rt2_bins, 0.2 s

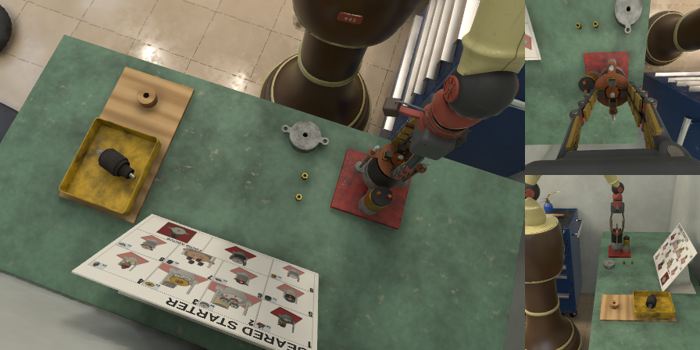R 565 152 1029, 0 0 -100, -100 9 0, 62. Base. Camera 871 -75 1741, -27 -5 -96, -23 97 1

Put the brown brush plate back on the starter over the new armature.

0 128 128 121 128 128 128 169 128 128 128
